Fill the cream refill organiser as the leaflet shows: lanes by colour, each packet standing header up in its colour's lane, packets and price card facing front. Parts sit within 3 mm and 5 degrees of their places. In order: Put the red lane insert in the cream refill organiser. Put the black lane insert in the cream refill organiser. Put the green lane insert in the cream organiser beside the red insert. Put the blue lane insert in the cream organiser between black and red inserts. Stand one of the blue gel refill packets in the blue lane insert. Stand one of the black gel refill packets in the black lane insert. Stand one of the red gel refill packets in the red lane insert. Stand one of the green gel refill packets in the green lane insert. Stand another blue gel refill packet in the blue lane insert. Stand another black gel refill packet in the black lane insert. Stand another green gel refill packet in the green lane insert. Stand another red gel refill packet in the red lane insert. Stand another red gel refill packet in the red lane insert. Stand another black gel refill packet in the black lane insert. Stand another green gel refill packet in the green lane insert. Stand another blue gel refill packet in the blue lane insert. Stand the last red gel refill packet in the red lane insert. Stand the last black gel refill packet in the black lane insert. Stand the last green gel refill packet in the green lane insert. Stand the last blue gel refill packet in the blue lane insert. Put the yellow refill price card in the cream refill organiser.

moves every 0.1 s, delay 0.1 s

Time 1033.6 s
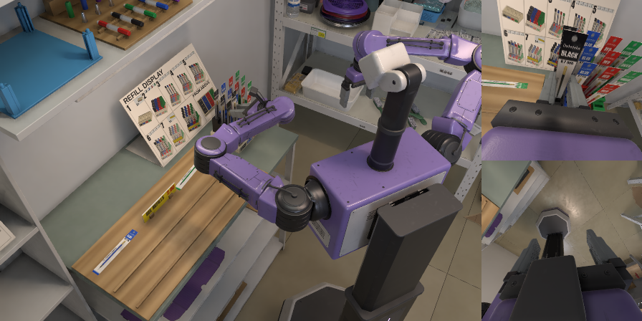C547 R593745545500600500590500543094e675695529 L489770563425543550555500583024e474736474

hold
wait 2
L500502500
L500504500
L500506499
L500507499
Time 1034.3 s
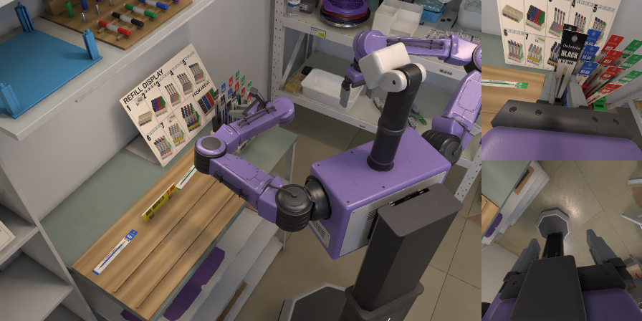C547 R593745545500600500590500543094e675695529 L489771563425543550555500583024e474736475

L501508499
L501507500
L500505500
hold
hold
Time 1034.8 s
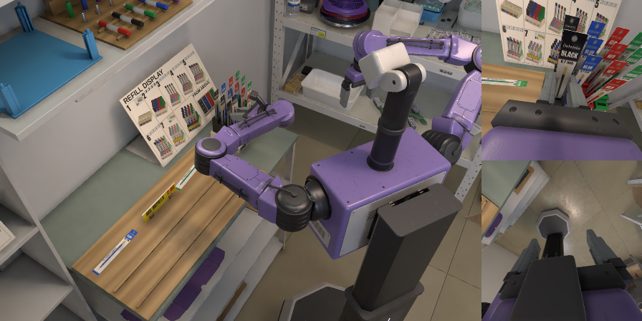C547 R593745545500600500590500543094e675695529 L489774563425543550555500583024e474737475

L500500500
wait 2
L500502500
L500505500
L500510500
L499515500
L499521500
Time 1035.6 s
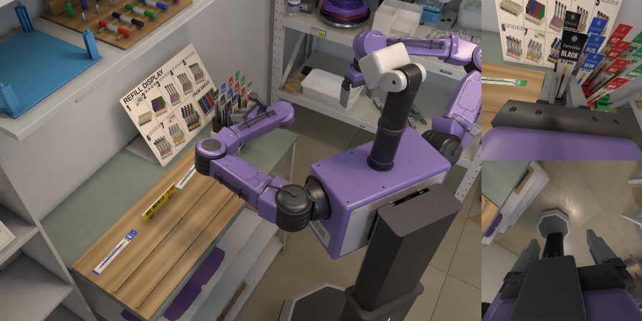C547 R593745545500600500590500543094e675695529 L489776563425543550555500583024e474738475

L500523500
L500522500501501500500
L500518500
L500512500
L500506500500500500510
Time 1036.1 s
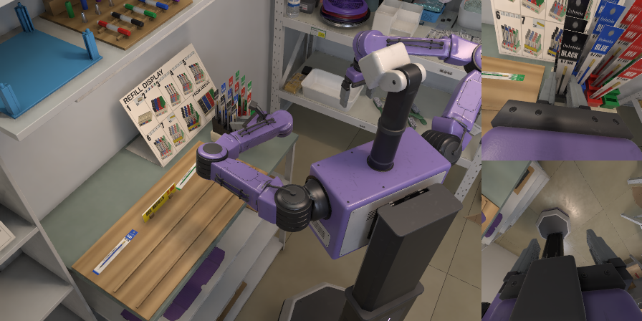C547 R593745545500600500590500543094e675695529 L489786563425543551556500583024e475743475

L501502500500500500508
hold
hold
hold
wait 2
L502500498
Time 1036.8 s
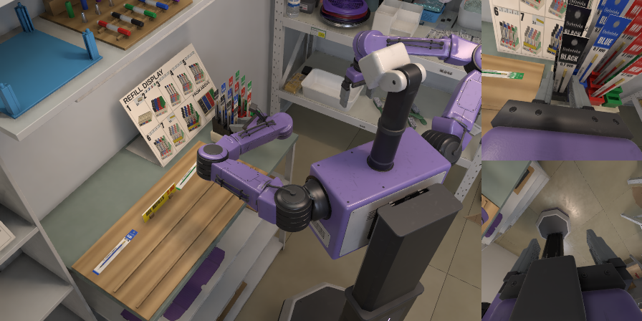C547 R593745545500600500590500543094e675695529 L489788563425543551556500583032e475744475

L505499496
L510498492499501500500
L512498488498502499500
L509499484496505496500
L503501482494508493500
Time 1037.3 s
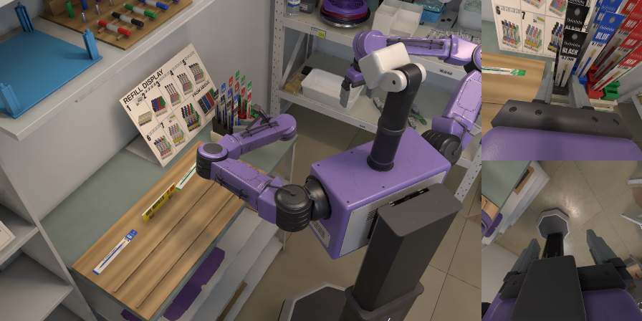C547 R593745545500600500590500543094e675695529 L493787560426544551557500582032e475743475

L493503480490513489500
L486505478487516487500
L480505477485519485500
L478506477484520485500
L477506478483520486500
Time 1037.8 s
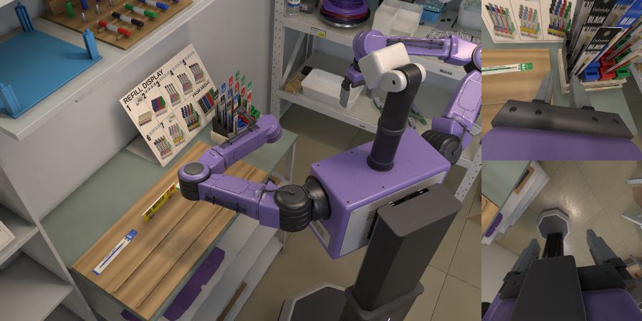C547 R592745545500600500590500543094e675695529 L488789550450566556575502566032e464744458

L477507478482520488500
L478507480481520489500
L478508483480520491500e496497480
L478509486479520492500
L478510487479520493500
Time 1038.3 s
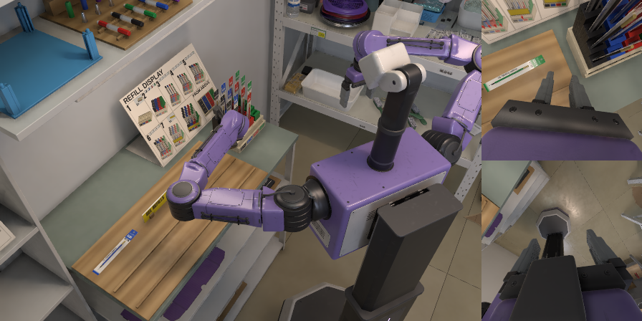C547 R593745544500600500590500543094e675695529 L478792540480588543593503537032e458743439

L478510489479521494500
L479510489479521495500
L478510488478520497500
L477509488478520499500
L476509488478520501500
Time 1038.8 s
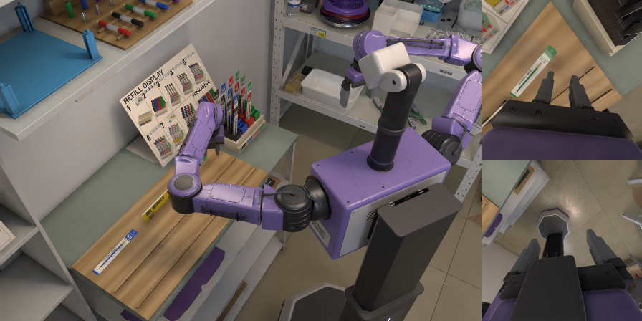C547 R593745545500600500590500543094e675695529 L467797535497599513600502504032e459740443

L475509488478520502500
L474508488478520504500
L474507489479520505500
L475508490480520506500
L476510490481518506500
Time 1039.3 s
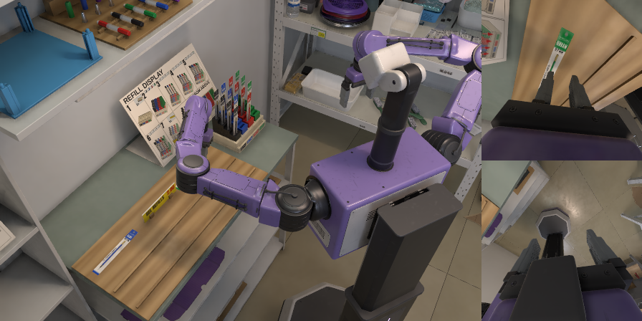C547 R593745545500600500590500543094e675695529 L455801529492598480596502471032e463735456

L480511492484515505500
L485512494488511504500
L491511497
L496509498497503502500
L499505500
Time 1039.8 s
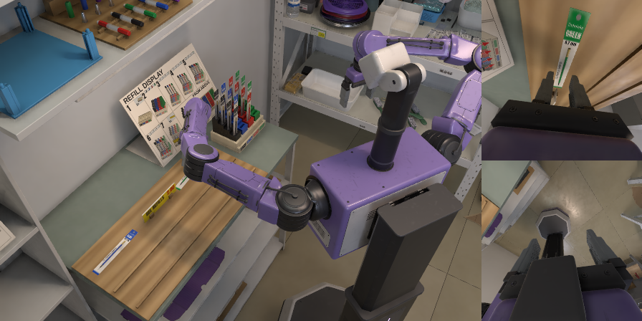C547 R593745545500600500590500543094e675695529 L448807527481591463588500453032e468735466

L500503500
hold
hold
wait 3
L500501499
L501503499500501500500
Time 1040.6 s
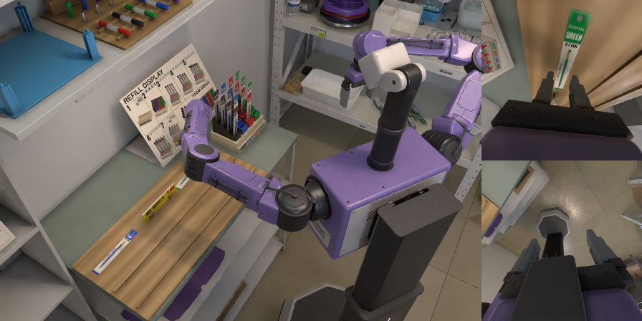C547 R593745545500600500590500543094e675695529 L448808527480591463588500452032e468735467

L502505498
L501506499
L500506499
L500506500
L501505500
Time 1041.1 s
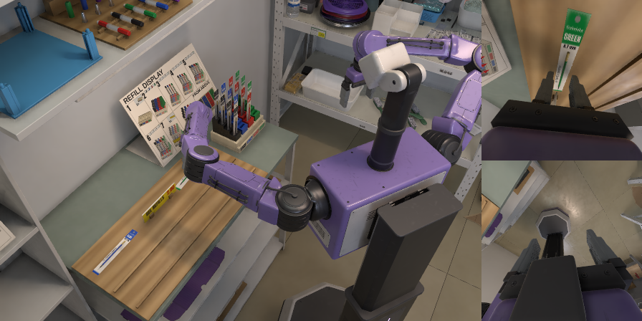C547 R593745545500600500590500543094e675695529 L448810526479591463588500452032e468736466

L501505500
L500504500
L500504500
L500503500
L500504500
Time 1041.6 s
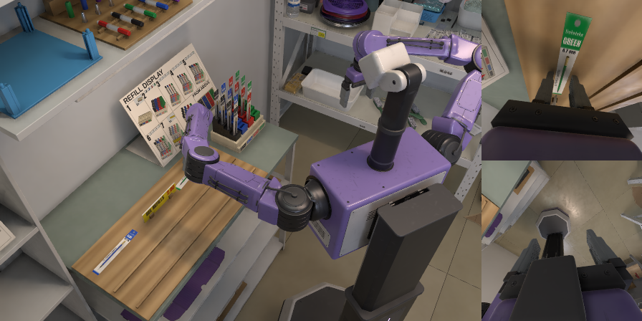C547 R593745545500600500590500543094e675695529 L448812526479591463588500452032e468738467

L500504500
L500500500
hold
hold
hold
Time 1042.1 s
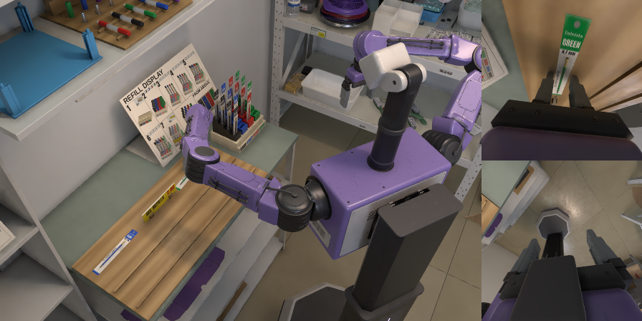C547 R593745544500600500590500543094e675695529 L448813526479591463588500452032e468738467

hold
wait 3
L500501500500500500490
hold
hold
hold
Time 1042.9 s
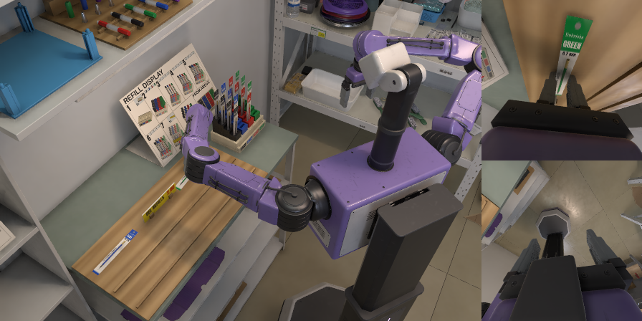C547 R593745544500600500590500543094e675695529 L448813526479591463588500452024e468738467

L500500500
L500499500
L500497500
L500492500
L500488500
L500485500
L500484500
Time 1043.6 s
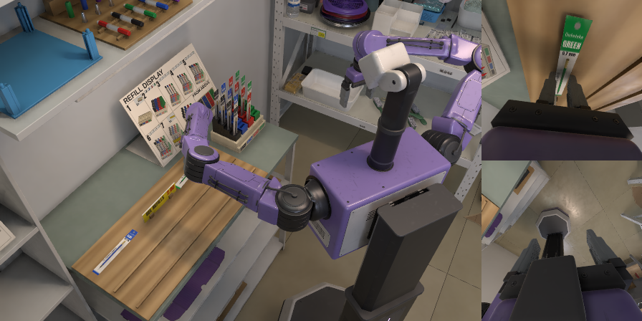C547 R593745545500600500590500543094e675695529 L448810526479591463588500452025e468736467

L500487500
L500491500
hold
hold
hold
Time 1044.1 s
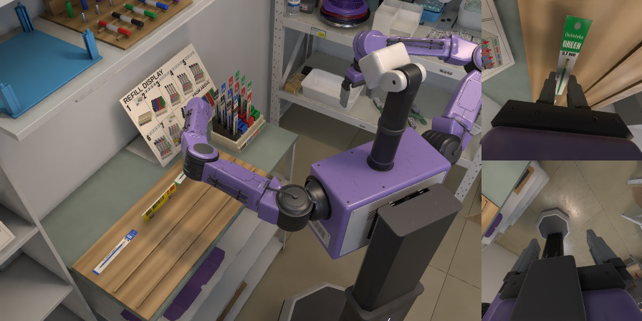C547 R593745545500600500590500543094e675695529 L448805526479591463588500452025e468734466

L500494500
L501487500
L505477502503498500500
L510470503506496500500
L518465507511492499500
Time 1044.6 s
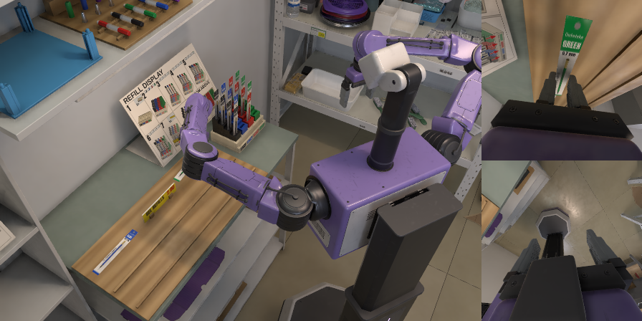C547 R592745545500600500590500543094e675695529 L449800527480591465588501453025e468731465

L526465510515488499500
L533469513519484499500
L538472515522482500500
L540473517524481499500
L540472517524481499500
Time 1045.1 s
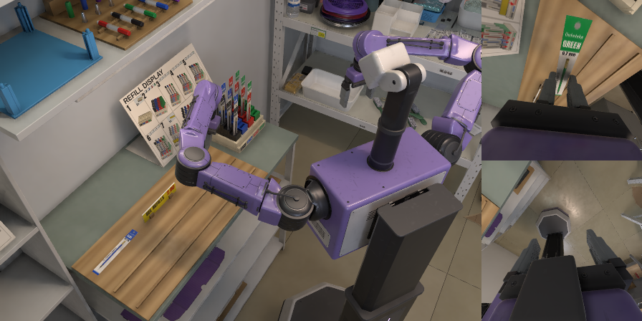C547 R593745545500600500590500543094e675695529 L463784532485598488596511476025e464727456

L539472517524481499500e494508486
L539472517524481499500
L539472517525481499500
L538471517525481499500
L538471517525481499500
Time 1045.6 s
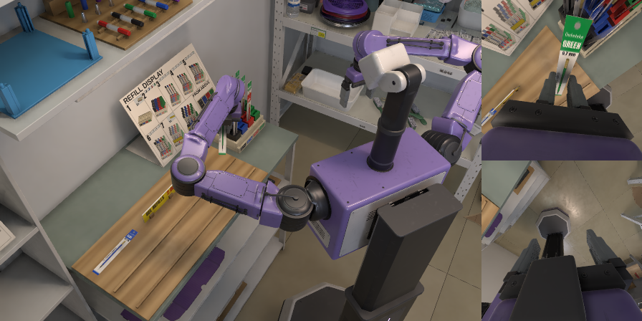C547 R593745545500600500590500543094e675695529 L481771540484596524598513511025e461729450

L538471517524481500500
L538474520524481501500
L537478525523481502500
L536487533522482505500e518495539
L534494541520482508500e527494550
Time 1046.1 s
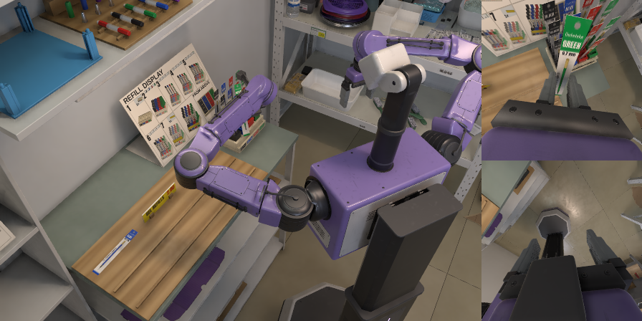C547 R593745544500600500590500543094e675695529 L499759550471581552589504545025e463728455

L534501549518482511500e539494560
L533506554517481512500e550494563
L531510554517482513500e558494559
L525512552515484513500e560501551
L513516545513487511500
